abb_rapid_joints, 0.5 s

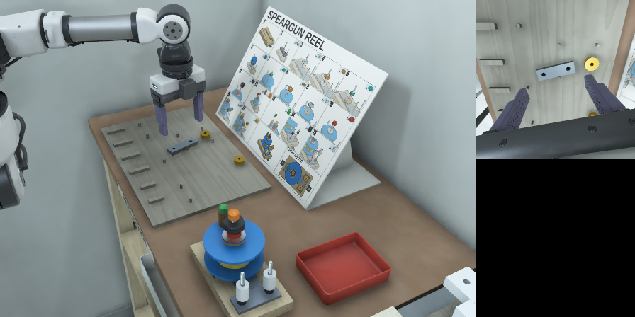R joints -77 99 85 111 80 91 54, 669 163 941, -1 -1 -100, 100 3 -1, 84. Torso joints 615. Base. Camera 191 -638 1503, 51 64 -58, 78 -62 0
MoveAbsJ [-77.1,98.6,85.5,110.9,79.7,91.0,54.1], vmax, fine, tool0;
g_MoveTo 83.5;
Set_torso [614.8];
Set_base [0.0,0.0,0.0];

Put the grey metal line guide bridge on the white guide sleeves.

MoveAbsJ [-77.0,97.8,87.3,110.8,81.6,89.9,53.9], vmax, fine, tool0;
